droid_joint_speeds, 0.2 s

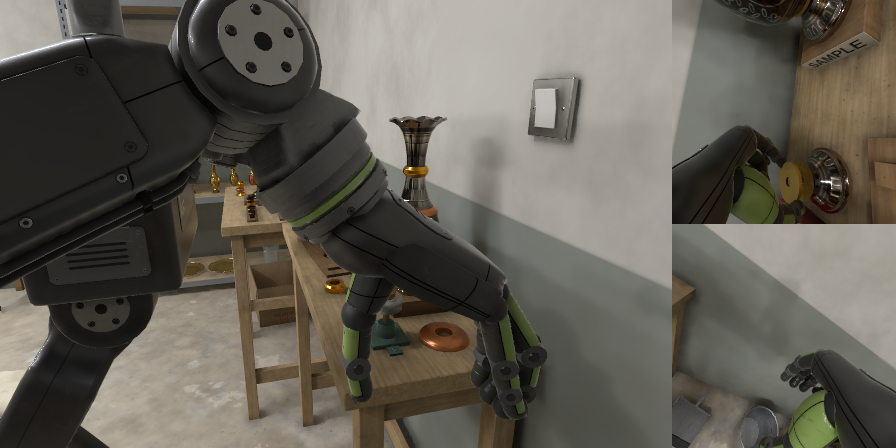R joints 105 115 -81 140 -98 78 -146, 288 -413 245, 0 0 -100, 99 -17 0, 69, tips 15 5 125, 21 89 126, 4 89 125, -12 90 122, -27 89 109. L joints 54 70 -69 106 45 -43 -1, 528 363 71, 32 39 -87, -77 64 1, 27, tips 16 -17 124, 15 -74 125, 6 -45 63, -10 -43 56, -22 -42 51. Torso joints 448. Base. Camera 178 -633 429, 22 93 -30, 97 -23 -2

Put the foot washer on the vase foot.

[0.00, 0.00, 0.00, 0.00, 0.00, 0.00, 0.00, 0.28, 0.000, 0.000, 0.000, 0.000, 0.000, 0.000, 0.000, 0.000, 0.000, 0.000, 0.000, 0.000, 0.000, 0.000, 0.000, -0.04, -0.02, -0.01, -0.01, -0.07, 0.03, 0.04, 0.88, 0.000, 0.000, 0.000, 0.000, 0.000, 0.000, 0.000, 0.000, 0.000, 0.000, 0.000, 0.000, 0.000, 0.000, 0.000, 0.000, 0.000, 0.000, 0.00]
